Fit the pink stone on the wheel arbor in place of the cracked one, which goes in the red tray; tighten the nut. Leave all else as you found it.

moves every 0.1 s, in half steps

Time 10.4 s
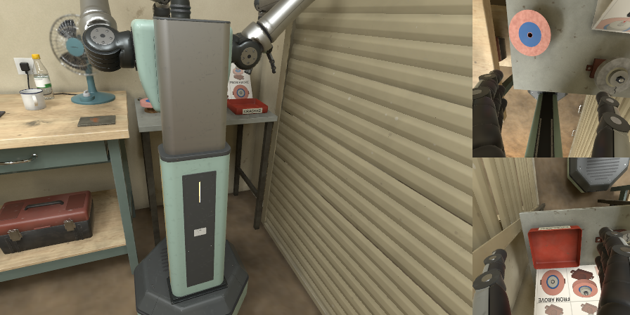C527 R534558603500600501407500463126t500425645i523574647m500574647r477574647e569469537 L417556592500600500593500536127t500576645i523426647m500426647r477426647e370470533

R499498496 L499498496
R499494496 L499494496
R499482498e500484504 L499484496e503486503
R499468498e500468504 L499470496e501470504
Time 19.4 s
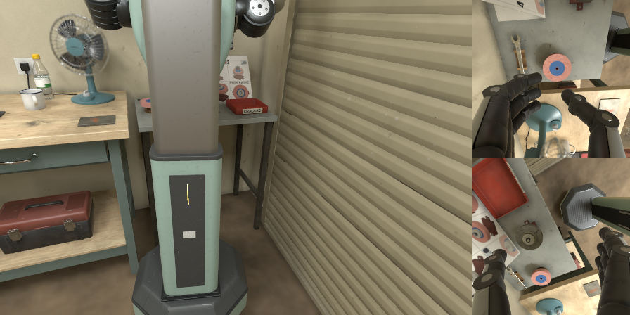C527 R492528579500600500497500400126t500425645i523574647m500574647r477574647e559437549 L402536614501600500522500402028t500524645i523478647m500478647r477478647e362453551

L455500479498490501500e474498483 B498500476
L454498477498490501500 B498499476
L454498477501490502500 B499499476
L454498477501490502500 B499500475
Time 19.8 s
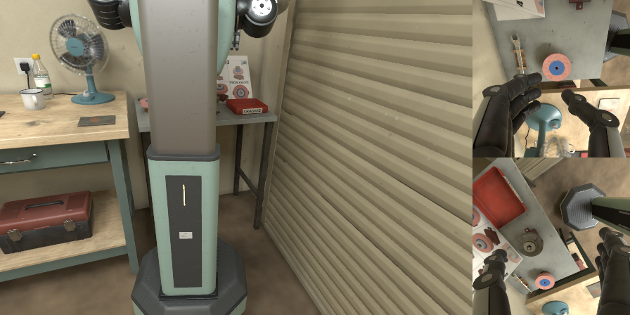C527 R500528575500600500490500401126t500425645i523574647m500574647r477574647e564437542 L403536614500600500522500402028t500524645i523478647m500478647r477478647e360453553

R499500498 L453500480500490500500 B499500475
L453500480500490500500 B499500476
L452498478500490500500 B499500476
L455498479500490500500 B498500476
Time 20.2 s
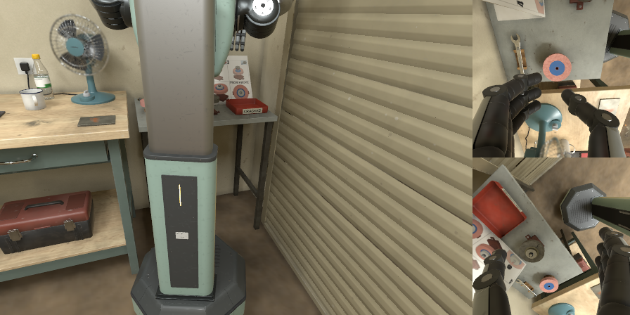C527 R506528572500600500483500401126t500425645i523574647m500574647r477574647e568437533 L402537614501600500522500402028t500524645i523478647m500478647r477478647e357454555

L455498479500490500500e471500477 B498500475
L454498477500492500500 B499500476
L457498479500492500500 B499500477
L458500482498490501500 B499499477
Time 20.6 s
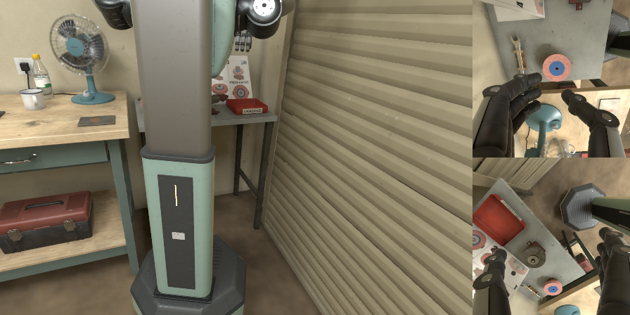C527 R513528567500600500475500403126t500425645i523574647m500574647r477574647e572437525 L403537614501600500522500402028t500524645i523478647m500478647r477478647e355455557

L458500482498490501500 B499499477
L460498482500492500500 B499500478
L462498481500492500500 B499500479
L462498481500492500500 B499500480
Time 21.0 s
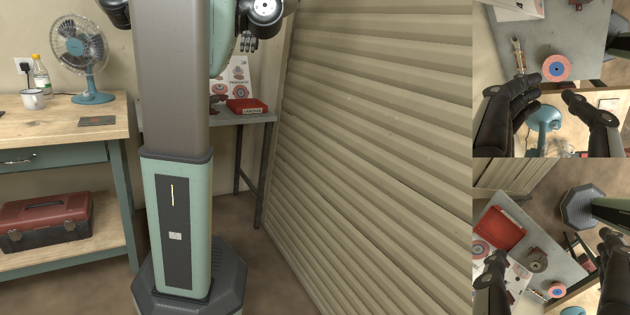C527 R519528563500600500469500405126t500425645i523574647m500574647r477574647e575437517 L403537614501600500522499402028t500524645i523478647m500478647r477478647e354457559

L463498483501492502500 B499500481
L466498486501494502500e482500481 B499500482
L468498485500494500500e484496481 B499500483
L472498485500494500500e483500483 B499500484
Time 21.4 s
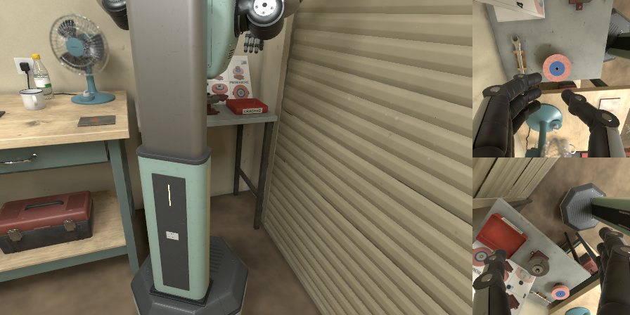C527 R524528560500600500464500407126t500425645i523574647m500574647r477574647e577437510 L403537614501600500522500402028t500524645i523478647m500478647r477478647e353458560

L472498485500494500500e486500486 B499500485
L473498487500494500500e488498486 B499500486
L476498488500494500500e488500487 B499500486
L478500489e492500490 B499499488
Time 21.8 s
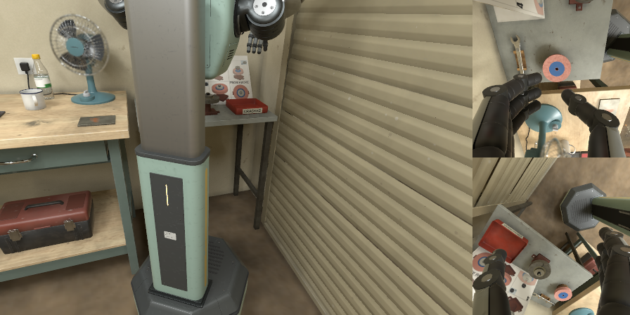C527 R527528557500600500460500409126t500425645i523574647m500574647r477574647e579437504 L403537614501600500522500402028t500524645i523478647m500478647r477478647e353458560

L483498490500496500500e493498492 B500499490
L485498491e493498492 B500500491
L486498493500496500500e495498493 B500500492
L486500493 B499500494
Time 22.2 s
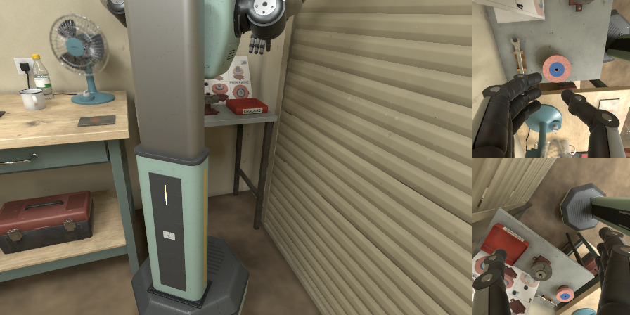C527 R530528555500600500457500410126t500425645i523574647m500574647r477574647e580437501 L403537614501600500522499402028t500524645i523478647m500478647r477478647e353458561

L491498493 B500500495
L495496493 B500500496
L498498494500498500500 B500500497
hold
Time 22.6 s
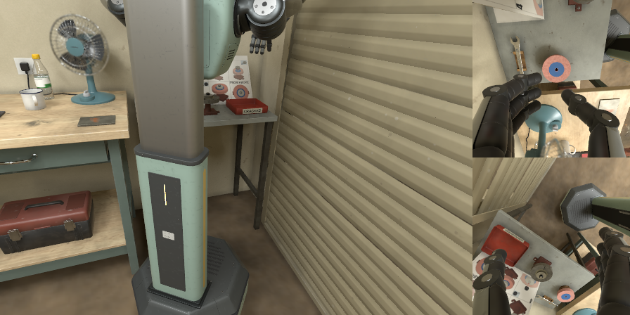C527 R530528554500600500456500410126t500425645i523574647m500574647r477574647e580437499 L404537614501600500522499402028t500524645i523478647m500478647r477478647e353458561

L499498498
hold
hold
hold
B500500496
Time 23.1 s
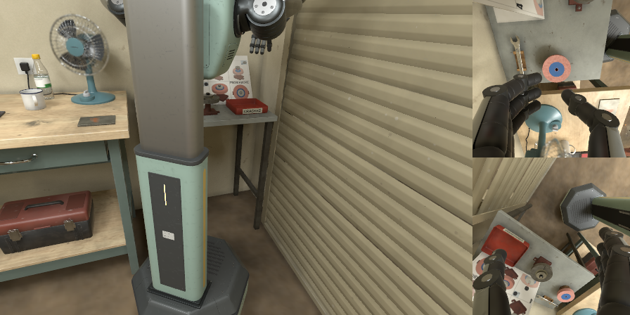C527 R530528554500600500456500410126t500425645i523574647m500574647r477574647e580437499 L403537614501600500522499402028t500524645i523478647m500478647r477478647e353459561

B499500484
B498500467
B497499452
B496499442
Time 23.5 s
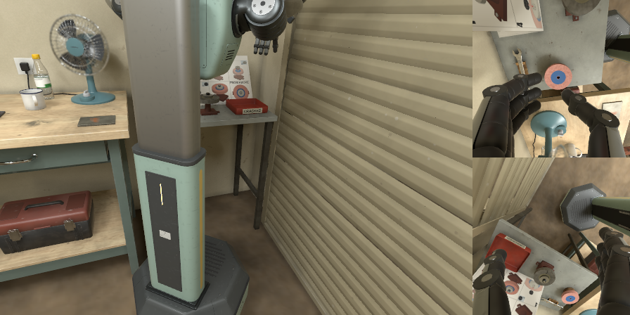C527 R537528547500600500448500414126t500425645i523574647m500574647r477574647e581437488 L416537618501600499513499401028t500524645i523478647m500478647r477478647e361459570

B496499438
B497499441
B497499449
B498500465
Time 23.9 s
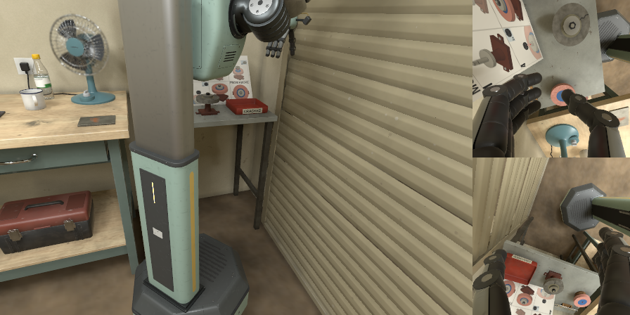C527 R549528530500600500434500425126t500425645i523574647m500574647r477574647e582437465 L442536622501600499495499400028t500524645i523478647m500478647r477478647e379458584

B499500482
hold
hold
hold
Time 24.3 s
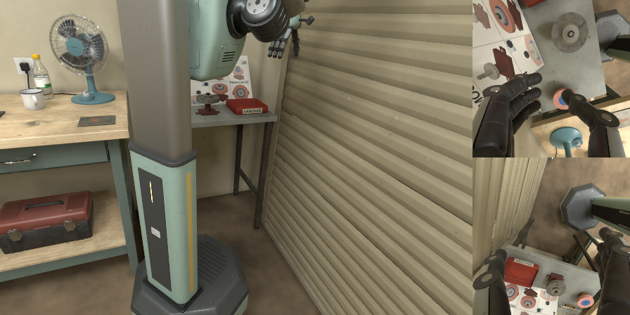C527 R550528528500600500432500427126t500425645i523574647m500574647r477574647e581437461 L446537623501600499492499400028t500524645i523478647m500478647r477478647e382458587

hold
hold
L482510503500498500500
L460528512500496500500e480518497
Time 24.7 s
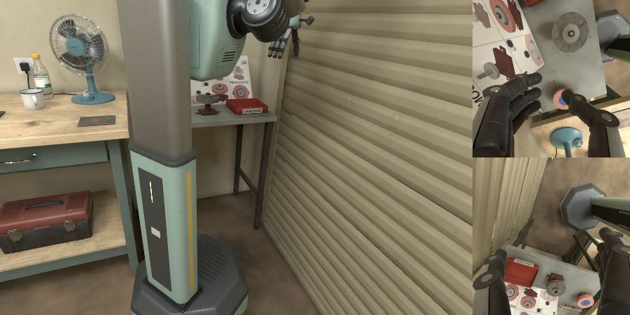C527 R550528528500600500432500427126t500425645i523574647m500574647r477574647e581437461 L445537623501600499493499400028t500524645i523478647m500478647r477478647e381460586

L442550521501492502500
L432566525503490501500
L426576525503486501500
L428576525503484501500
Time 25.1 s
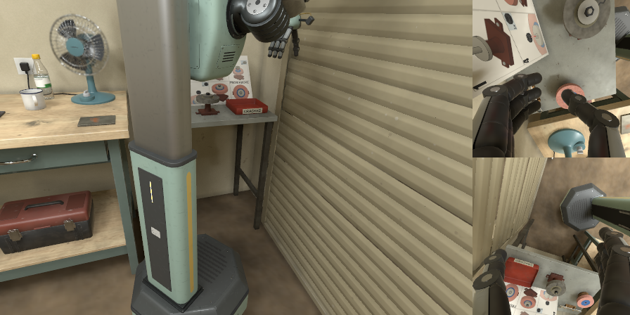C527 R550528528500600500432500427126t500425645i523574647m500574647r477574647e581437461 L433549628500600500499500400028t500524645i523478647m500478647r477478647e373469586

L434576522503484501500
L435578522503484501500e468564496
L435574522505484502500e473570496
L432576523505482502500e473568492
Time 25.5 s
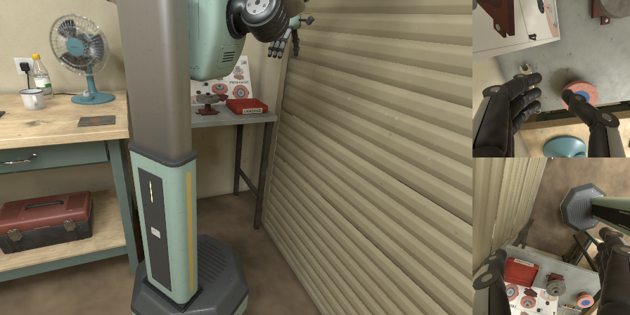C527 R550528528500600500432500427126t500425645i523574647m500574647r477574647e581437461 L416568635500600501513502401028t500524645i523478647m500478647r477478647e365483584

L432578523504482500500e479558491
L432578523503482501500e481546490
L435574522503484501500e490536496
L435574522505486502500e494528496
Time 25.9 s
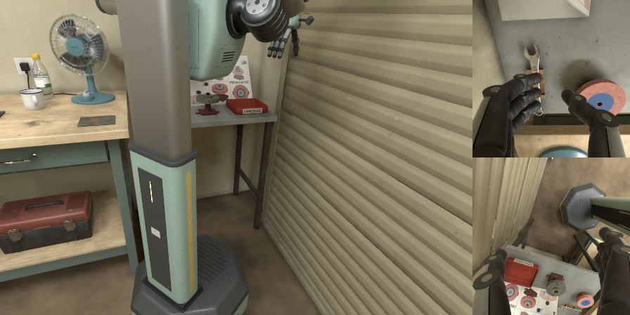C527 R550528528500600500432500427126t500425645i523574647m500574647r477574647e581437461 L401586641499600503526503404028t500524645i523478647m500478647r477478647e361494582

L440568522504488500500e498520501
L443562519504490500500e501520502
L458544513e503516503
L473526509502498499500
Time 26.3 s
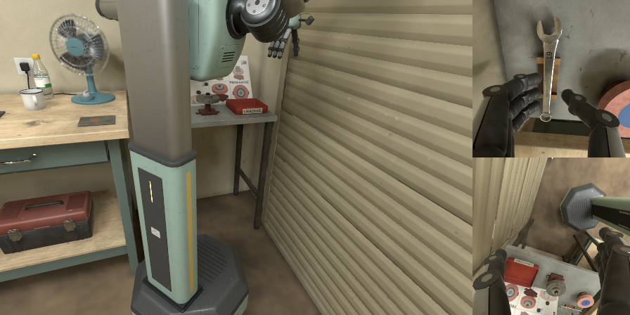C527 R550528528500600500432500427126t500425645i523574647m500574647r477574647e581437461 L390599645498600504533505406028t500524645i523478647m500478647r477478647e361498582

L488510503502498499500
hold
hold
hold
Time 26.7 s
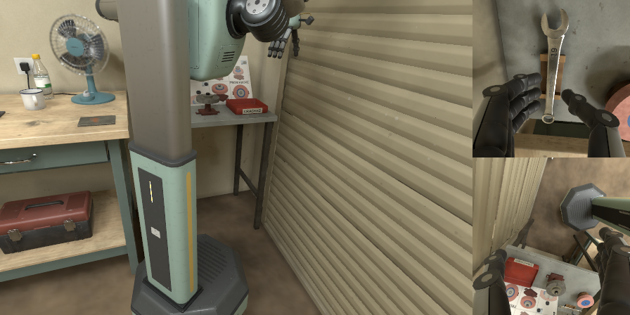C527 R550528528500600500432500427126t500425645i523574647m500574647r477574647e581437461 L388602646499600505534505406028t500524645i523478647m500478647r477478647e361499582

hold
hold
L503498497
L506496498
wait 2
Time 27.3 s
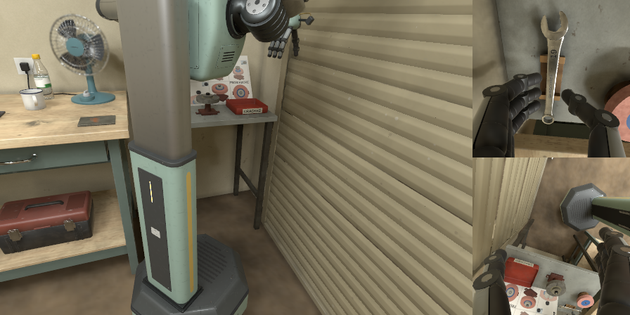C527 R550528528500600500432500427126t500425645i523574647m500574647r477574647e581437461 L389601646499600505534505406028t500524645i523478647m500478647r477478647e361499582

L500498496
hold
L501502497
L500518500
L499534503
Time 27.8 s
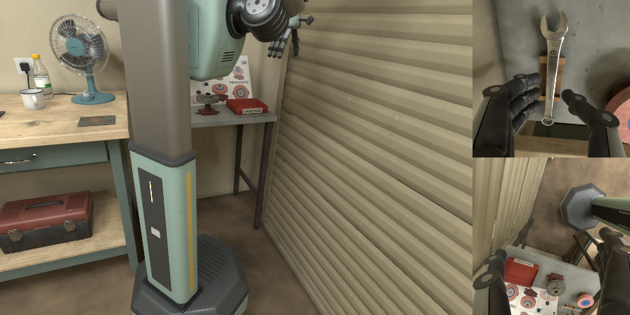C527 R550528528500600500432500427126t500425645i523574647m500574647r477574647e581437461 L389602646499600505534505406028t500524645i523478647m500478647r477478647e361499583

L499540503
L501534502
L499528498
L500518496
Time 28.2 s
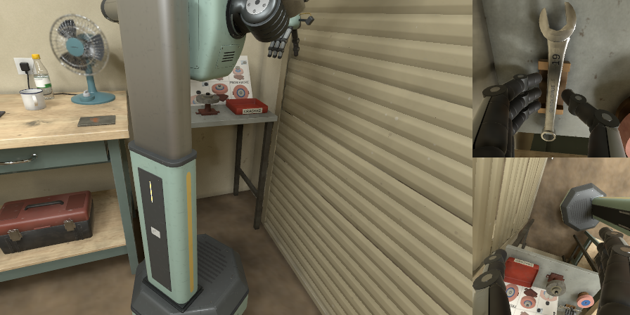C527 R550528528500600500432500427126t500425645i523574647m500574647r477574647e581437461 L389612647499600505534505406028t500524645i523478647m500478647r477478647e365500585

L500508496
L501500497501500502500
hold
Lt500498500i500503500m500503500r500503500
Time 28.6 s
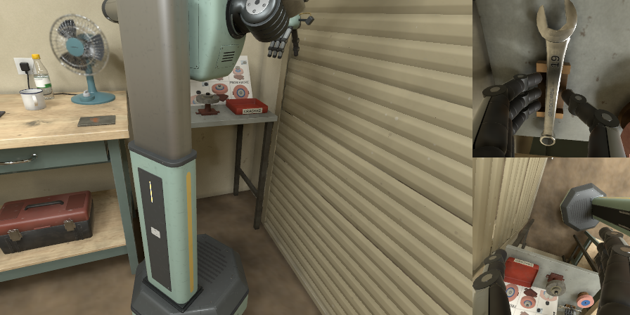C527 R550528528500600500432500427126t500425645i523574647m500574647r477574647e581437461 L389613647498600505533505406028t500524645i523478647m500478647r477478647e365501586

Lt500495500i500505500m500505500r500505500
Li500505500m500505500r500505500
Lt500495500i500505500m500505500r500505500
Lt500495500i500505500m500505500r500505500
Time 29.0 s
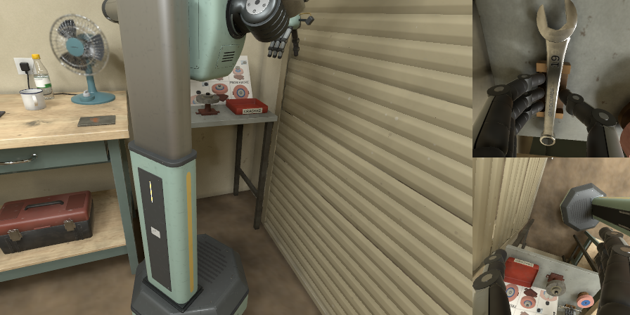C527 R550528528500600500432500427126t500425645i523574647m500574647r477574647e581437461 L389613647498600505534505406020t500520645i523483647m500483647r477483647e365501586

Lt500497499i500501499m500501499r500501499
Lt500494498i500503499m500503499r500503499
Lt500492498i500504499m500504499r500504499
Lt500492497i500505499m500505499
